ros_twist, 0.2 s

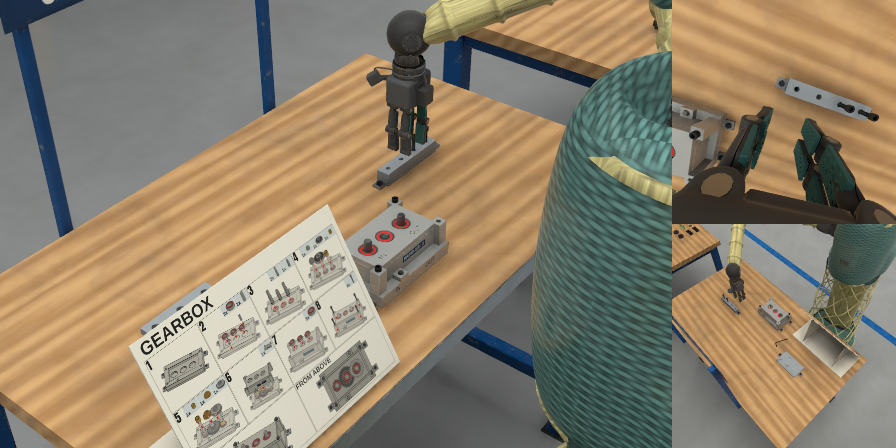R 664 -485 127, 0 1 -100, -11 -99 -1, 40. Base. Camera -146 1079 1242, 43 -68 -60, -86 -52 -2

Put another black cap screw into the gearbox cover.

twist: {linear: {x: 0.080, y: -0.214, z: -0.019}, angular: {x: 0.01, y: 0.00, z: -0.07}}
gripper: {position: 0.040}
cmd_vel: {linear: {x: 0.000, y: 0.000}, angular: {z: 0.00}}
